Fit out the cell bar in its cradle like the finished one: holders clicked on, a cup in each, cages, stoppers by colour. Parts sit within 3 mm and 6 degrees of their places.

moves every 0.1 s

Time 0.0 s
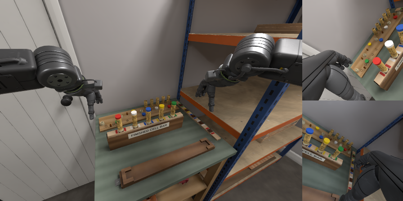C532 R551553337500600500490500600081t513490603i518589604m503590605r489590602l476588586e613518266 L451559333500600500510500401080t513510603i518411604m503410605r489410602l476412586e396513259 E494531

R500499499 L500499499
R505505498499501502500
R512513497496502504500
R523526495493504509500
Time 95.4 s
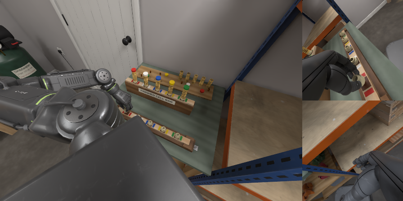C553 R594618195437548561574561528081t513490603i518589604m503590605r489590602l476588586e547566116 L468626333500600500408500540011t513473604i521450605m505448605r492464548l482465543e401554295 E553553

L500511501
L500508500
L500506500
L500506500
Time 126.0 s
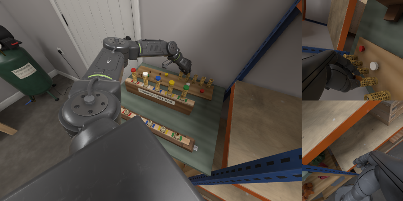C553 R594618195437548561574562528081t513490603i518589604m503590605r489590602l476588586e546566116 L555614396527587540417500556004t512470605i520452606m505453605r491465550l482466545e468556350 E553553

L494480493500522500500t502491497
L492482491500522500500l501500499
L491485489500522500500
L489489487500522500500
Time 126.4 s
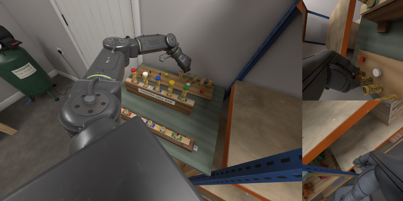C553 R594618195437548561574562528081t513490603i518589604m503590605r489590602l476588586e546566116 L553608393537587532435500576004t512469605i520452606m505453605r492465549l482465544e469556350 E553553

L489495485500521500500
L490506486499519500500
L492519489499516500500
L495537493e513513499
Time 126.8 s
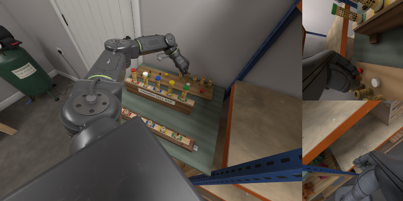C553 R594618195437548561574562528081t513490603i518589604m503590605r489590602l476588586e547566116 L550611388543587523453500588004t512469605i520452606m505453605r492465549l482465544e470557350 E553553

L497550496500505500500
L498552498
L499546499
L499534499
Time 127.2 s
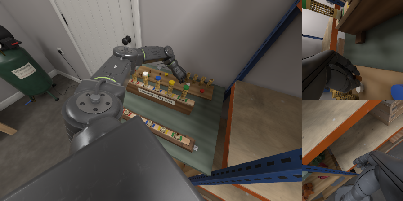C553 R594618195437548561574562528081t513490603i518589604m503590605r489590602l476588586e546566115 L550628387544587522455500590004t512469605i520452606m505453605r492465549l482465544e475564349 E553553

L499524499
L499513499
hold
hold
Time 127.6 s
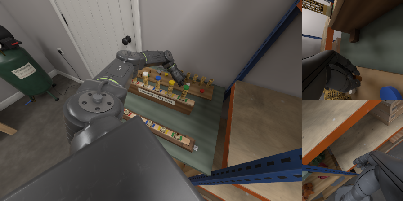C553 R594618195437548561574562528081t513490603i518589604m503590605r489590602l476588586e546566116 L550633387544587522455500589004t512469605i520452606m505453605r492465549l482465544e478567348 E553553

hold
L499503500
L499508500
L499510499
L499509499
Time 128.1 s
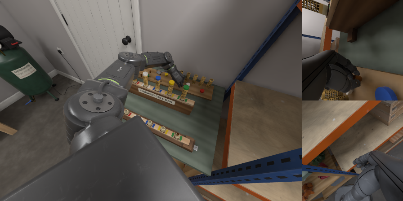C553 R594618195437548561574562528081t513490603i518589604m503590605r489590602l476588586e546566116 L550636387544587522455500589004t512469605i520452606m505453605r492465549l482465544e479569348 E553553

L500506499
L500504500t502494498i499505498m500502499
Lt501498500i500502500m500501500
Lt500501500i500499500m500499500
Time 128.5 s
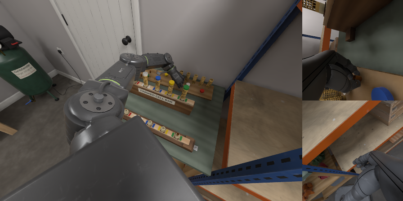C553 R594618195437548561574562528081t513490603i518589604m503590605r489590602l476588586e546566116 L550637388544587522455500589005t512470605i521451606m505453606r492465549l482465544e480570347 E553553

Lt500501500i500499500m500498500
Lt500502500i499498500m500498500
L499500499t500502500i500497500m500497500
Lt500505500i500494500m500494500r500500501l500500501
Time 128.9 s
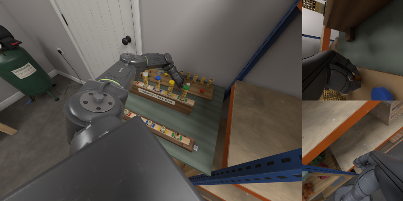C553 R594618195437548561574562528081t513490603i518589604m503590605r489590602l476588586e546566116 L550637388544587522455500589010t512472605i520449606m505451606r492465549l482465544e480570347 E553553

Lt501505499i500494499m500493499r500500503l500502502
Li500496499l500502503
Li500499499r500500503l500501502
Lt500501500m500499500
Lr500500502l501500501
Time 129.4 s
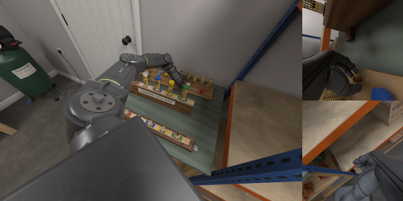C553 R594618195437548561574562528081t513490603i518589604m503590605r489590602l476588586e546566116 L550637387544587522455500589020t513477604i520444605m505444605r492465553l482467547e480570347 E553553

L499498499l501501502
L498494499r500500502
L497488498
L495483498r500501501l500499501
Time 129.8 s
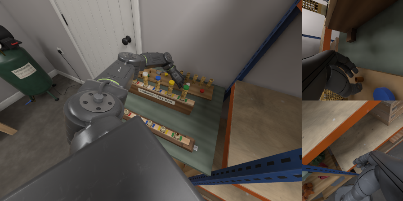C553 R594618195437548561574562528081t513490603i518589604m503590605r489590602l476588586e546566116 L550635387544587522455500589020t512477604i520444605m505444605r492465555l482468549e478569348 E553553

L494480496
L494476497e486484505
L496472498500500501500
L498460499
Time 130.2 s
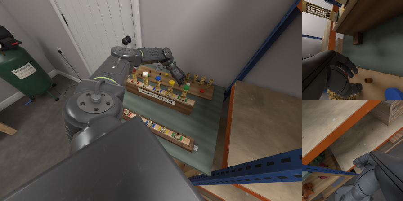C553 R594618195437548561574562528081t513490603i518589604m503590605r489590602l476588586e546566116 L548627387543587522455499589020t512477604i520444605m505444605r492466555l482467550e473564349 E553553

L500449499
L500446500499498502500
L501452499497495503500
L502469500495489506500
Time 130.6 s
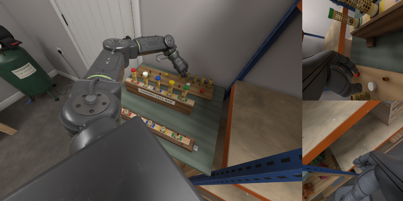C553 R594618195437548561574562528081t513490603i518589604m503590605r489590602l476588586e546566116 L548610387540589522452500588020t512477604i520444605m505444605r492466555l482467550e469557350 E553553

L503484500494485509500
L503494501493482511500
L503498500492482511500
L503498501491481510500e508492501
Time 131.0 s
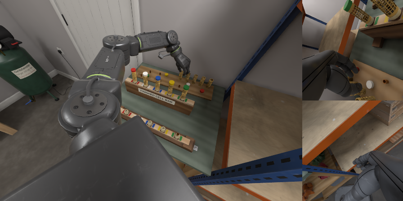C553 R594618195437548561574562528081t513490603i518589604m503590605r489590602l476588586e546566116 L549608387524595521435500576020t512477604i520444605m505444605r492466555l482467550e470554351 E553553

L503499501491481510500
L504498501491481509500
L503499501490481509500
L503499502489481508500
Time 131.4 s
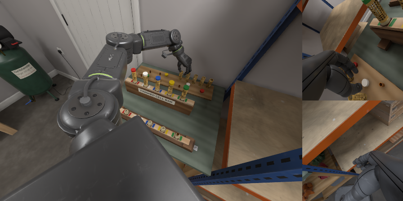C553 R594618195437548561574562528081t513490603i518589604m503590605r489590602l476588586e546566116 L550608387509599513419500559020t512477604i520444605m505444605r492466555l482467550e473552351 E553553

L502500502489482507500
L502504502490483506500
L502510501491484505500
L501526500493489503500
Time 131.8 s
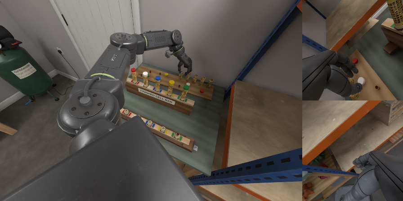C553 R594618195437548561574562528081t513490603i518589604m503590605r489590602l476588586e546566116 L551610388501600502409500542020t512477604i520444605m505444605r492466555l482467550e476552351 E553553

L500540500
L499545500
L499537500
L499522499
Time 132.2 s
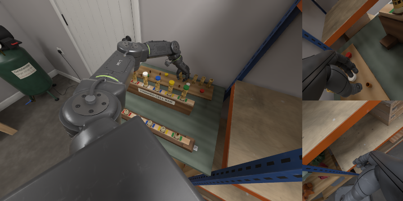C553 R594618195437548561574562528081t513490603i518589604m503590605r489590602l476588586e546566115 L551624388500600499408500540020t512477604i520444605m505444605r492466555l482467550e480559350 E553553

hold
hold
hold
hold
L499511500e506502499
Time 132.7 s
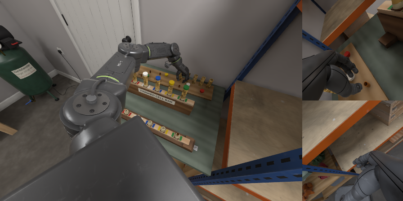C553 R594618195437548561574562528081t513490603i518589604m503590605r489590602l476588586e546566116 L551625388500600500408500540020t512477604i520444605m505444605r492466555l482467550e481561350 E553553

L498522501
L498528501
L499526500
L499519499
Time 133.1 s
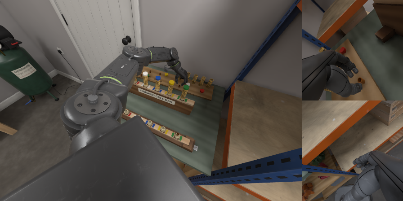C553 R594618195437548561574562528081t513490603i518589604m503590605r489590602l476588586e546566116 L550633388500600500408500540020t512477604i520444605m505444605r492466555l482467550e484564349 E553553

L499512499
L499506499
hold
hold
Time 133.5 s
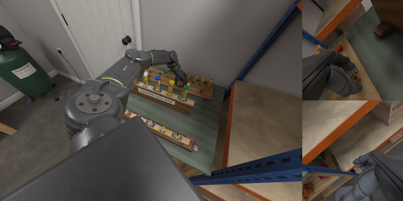C553 R594618195437548561574562528081t513490603i518589604m503590605r489590602l476588586e546566116 L550637388500600500408500540020t512477604i520444605m505444605r492466555l482467550e485566348 E553553

Lt500497500i500502500m500502500
Lt500495500i500505500m500504500
hold
Lt500496500i500505500m500504500
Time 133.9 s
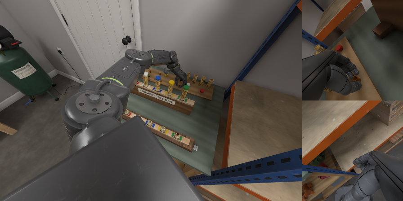C553 R594618195437548561574562528081t513490603i518589604m503590605r489590602l476588586e546566116 L550637388500600500408500540012t513473604i520449605m505448605r492466555l482467550e485566348 E553553

Lt500496500i500505500m500504500
Lt500496500i500505500m500504500
Lt500496500i500505500m500504500
Lt500501500i499503500m500505500
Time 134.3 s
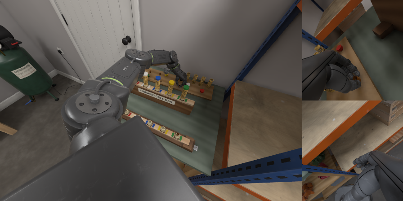C553 R594618195437548561574562528081t513490603i518589604m503590605r489590602l476588586e546566116 L550637388500600500408500540006t512471605i521453606m505451605r492466555l482467550e485566348 E553553

L499499500t500496498i499502499m500501499
Lt501492497i499503498m500502498r500500498l500500498
L499498500i499502499m500500499
L499489499t501492498i499503499m500502499r500500497
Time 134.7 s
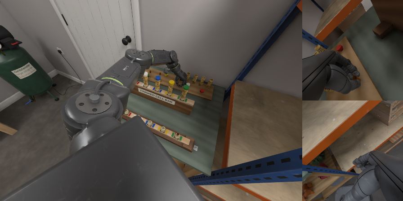C553 R594618195437548561574562528081t513490603i518589604m503590605r489590602l476588586e546566116 L550636388500600500408500540005t513470604i520453605m505451605r492466553l482467548e486566348 E553553

L499476499i499504499m500503499l501500498
L499459498500502500500r500500498
L499444498500505500500r500500498l501500498
L498435496500508500500e486467505
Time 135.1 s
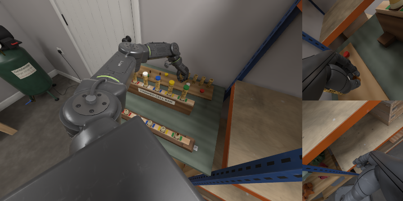C553 R594618195437548561574562528081t513490603i518589604m503590605r489590602l476588586e546566116 L550622388500600500410500543004t513469604i520453606m505451605r492466551l483467546e481560350 E553553

L497431493500509500500
L494432487500510501500r500499498l500499499
L492434481500510501500
L488439471500511500500
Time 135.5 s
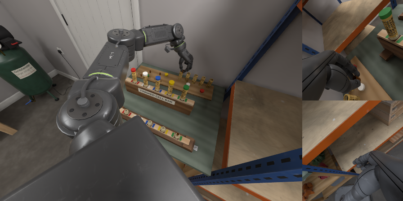C553 R594618195437548561574562528081t513490603i518589604m503590605r489590602l476588586e546566116 L549599383499600501415499553004t513469604i520453606m505451605r492466549l482466545e475549351 E553553

L484446462499511500500
L479458451499511500500e461485496
L476469444499510500500e458489494
L474481438499510500500e457495492
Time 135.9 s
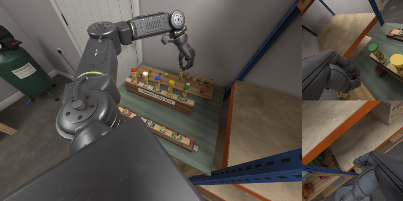C553 R594618195437548561574562528081t513490603i518589604m503590605r489590602l476588586e546566116 L542586367500600501422499562004t513469604i520453606m505451605r492466549l482466545e462544350 E553553

L473489436499511500500e461499491
L473496435499511501500
L473502435499511501500
L473508435499511501500
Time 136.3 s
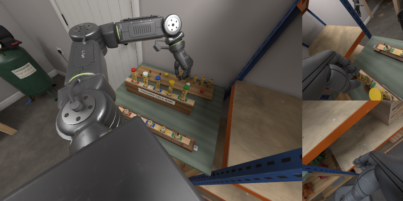C553 R594618195437548561574562528081t513490603i518589604m503590605r489590602l476588586e547566116 L533584346499600502430498572004t513469604i520453606m505451605r492466549l482466545e449544347 E553553

L473514436498511500500
L474521438498511500500
L474527440498510500500
L476534443499510500500
